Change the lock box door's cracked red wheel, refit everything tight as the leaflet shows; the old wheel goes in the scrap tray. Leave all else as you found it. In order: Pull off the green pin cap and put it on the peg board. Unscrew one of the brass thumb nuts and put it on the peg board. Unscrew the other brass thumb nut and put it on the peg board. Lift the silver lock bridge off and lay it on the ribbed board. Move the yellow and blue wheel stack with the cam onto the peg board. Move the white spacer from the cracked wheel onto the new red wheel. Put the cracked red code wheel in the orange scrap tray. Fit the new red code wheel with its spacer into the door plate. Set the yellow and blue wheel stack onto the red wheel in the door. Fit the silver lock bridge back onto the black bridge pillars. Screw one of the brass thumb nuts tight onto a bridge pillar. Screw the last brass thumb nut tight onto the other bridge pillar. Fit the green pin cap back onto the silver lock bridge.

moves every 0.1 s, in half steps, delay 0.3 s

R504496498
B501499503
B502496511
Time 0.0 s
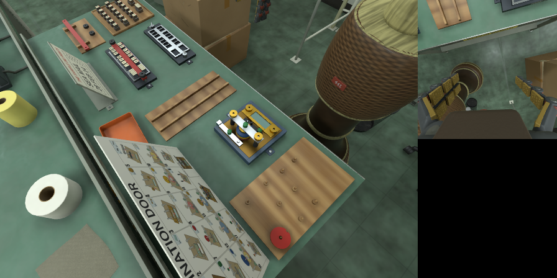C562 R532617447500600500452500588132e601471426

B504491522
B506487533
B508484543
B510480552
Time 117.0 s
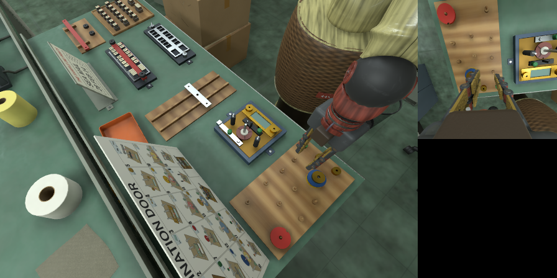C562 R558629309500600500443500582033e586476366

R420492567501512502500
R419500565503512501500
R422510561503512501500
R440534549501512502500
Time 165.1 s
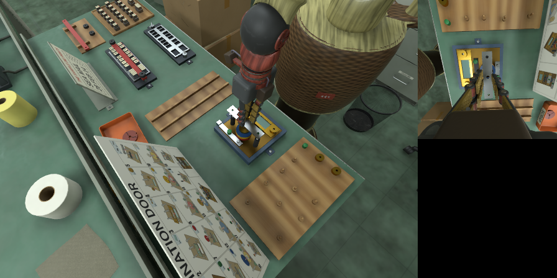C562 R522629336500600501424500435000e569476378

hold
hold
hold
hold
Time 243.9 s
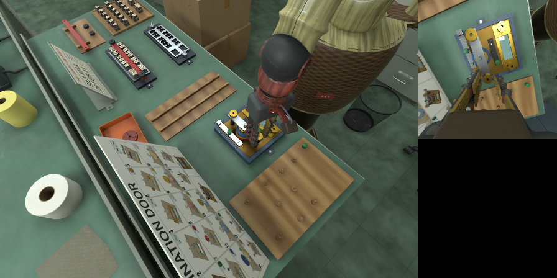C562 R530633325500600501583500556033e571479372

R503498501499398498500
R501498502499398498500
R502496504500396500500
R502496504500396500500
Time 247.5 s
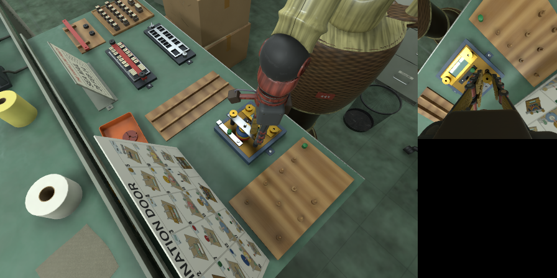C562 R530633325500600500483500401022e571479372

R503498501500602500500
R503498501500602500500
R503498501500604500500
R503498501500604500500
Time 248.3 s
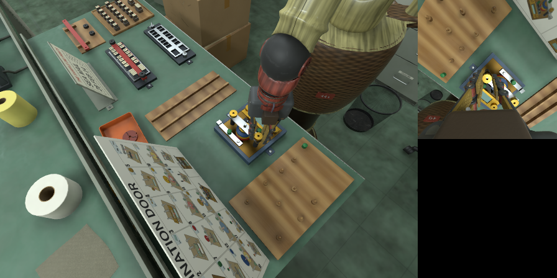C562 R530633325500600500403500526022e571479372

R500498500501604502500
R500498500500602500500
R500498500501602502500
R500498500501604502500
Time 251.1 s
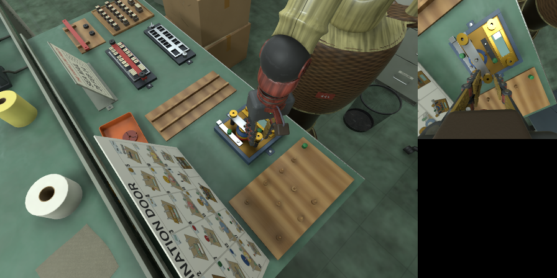C562 R530634325500600501592500538032e571480372

R501498502500398500500
R503498501500398500500
R503496501500396500500
R502496504500396500500
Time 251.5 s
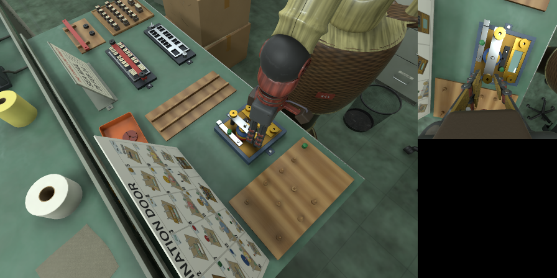C562 R530634325500600501539499592032e571480372

R502496504500398500500
R501498502500398500500
R503498501499398498500
R503496501499396498500
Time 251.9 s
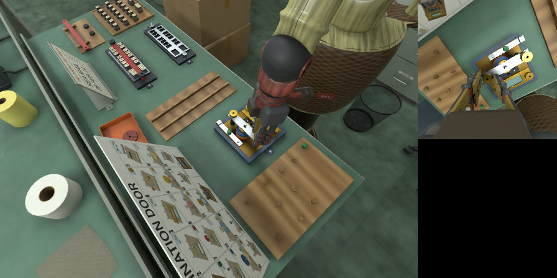C562 R530634325499600501463499593032e571479372

R501496502500396500500
R501496502500398500500
R503498501500398500500
R503498501500398500500
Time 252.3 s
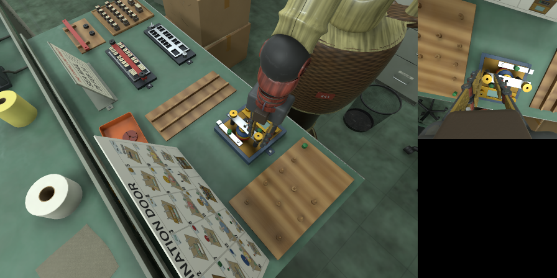C562 R530634325500600500412500548032e571479372

R504496503500396500500
R501496502498396501500
R501496502498398501500
R504498503500398500500
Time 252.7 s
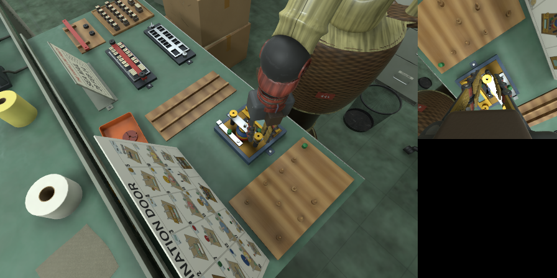C562 R530634325500600501404500473032e571480371

R503496501500398500500
R503496501500398500500
R501496502500396500500
R501498502500396500500
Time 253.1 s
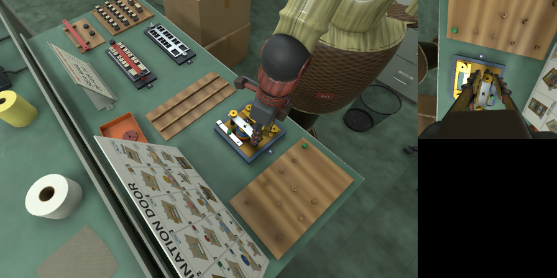C562 R530634325500600500450500413032e571479372

R501498502500400500500
R503496501500408500468
R503496501500440500500
R504496503500476500500
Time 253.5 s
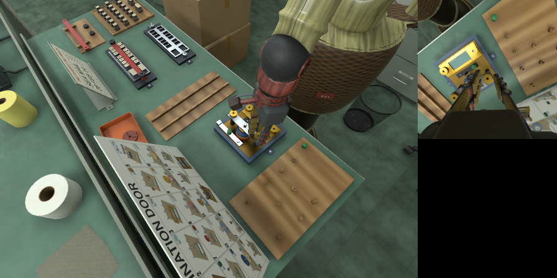C562 R530634325500600500526500403032e571479372

hold
hold
hold
hold
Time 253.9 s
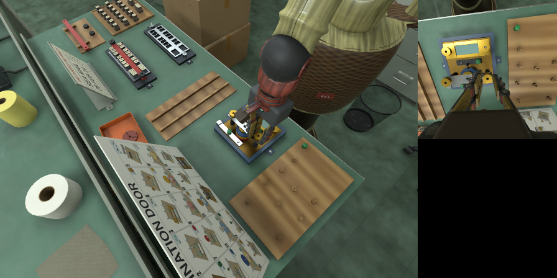C562 R530634325500600500559500419024e571479372

hold
R501496502500544500500
R501496502500588500500
R501496502500604500500
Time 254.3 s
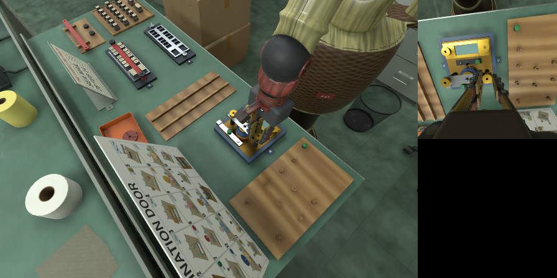C562 R530634325500600500559500419023e571479372

R501496502500604500500
R502496504500604500500
R501496502500604500500
R501496502500604500500
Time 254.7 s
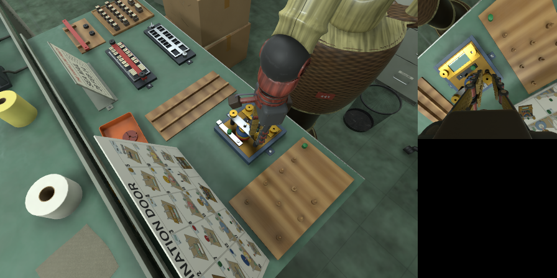C562 R530634325500600500501500400022e571479372

R501496502501604502500
R503496501501604502500
R503496501500604500500
R503496501500604500500
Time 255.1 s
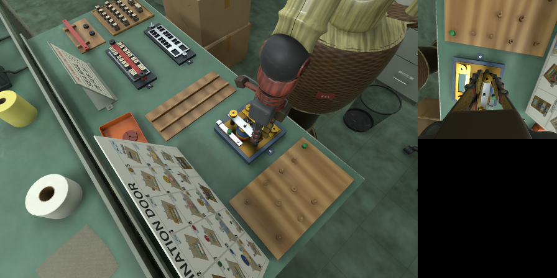C562 R530634325500600500423500436022e571479372

R503496501500604500500
R503496501500606500500
R503496501500606500500
R503496501501604502500
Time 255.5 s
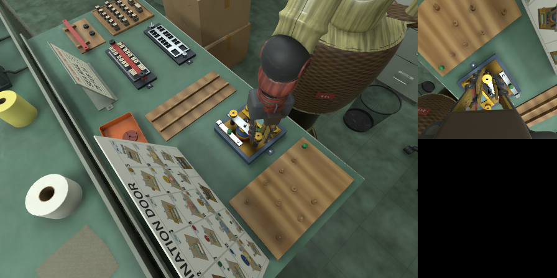C562 R530634325500600501400500509022e571479372

R502496499501604502500
R500496500501604502500
R500496500499604503500
R500496500501604502500
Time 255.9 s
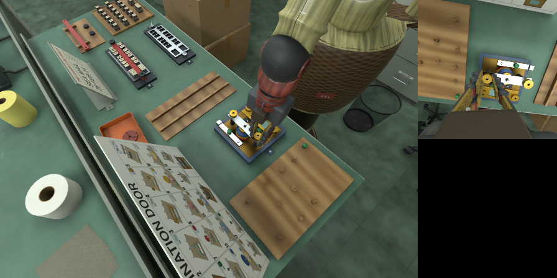C562 R530634325500600501430499571022e571480372

R500496500501604502500
R500496500501604502500
R500496500501604502500
R500496500498606501500
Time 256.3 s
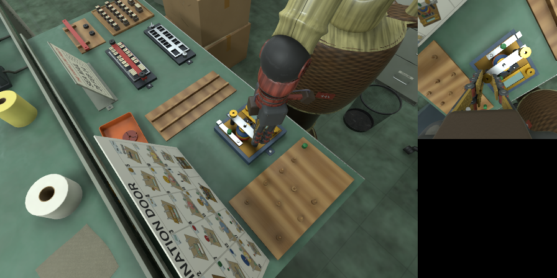C562 R530634325500600501510499599022e571480371

R500496500498606501500
R500496500501606502500
R499496503501600502500
R499496503500564500500
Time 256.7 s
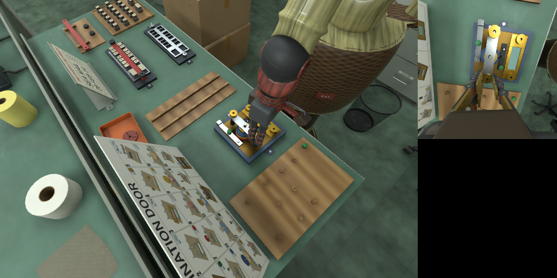C562 R530634325500600500571499570023e571480372

hold
hold
R499496503
R499496503500502500512
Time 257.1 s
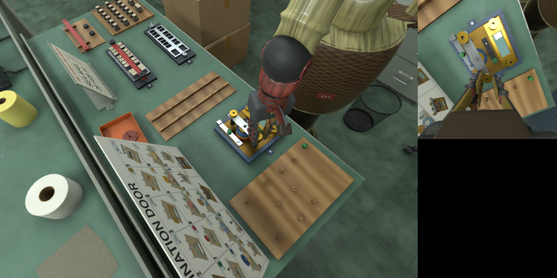C562 R530634325499600500598501522022e571480372

hold
hold
hold
hold
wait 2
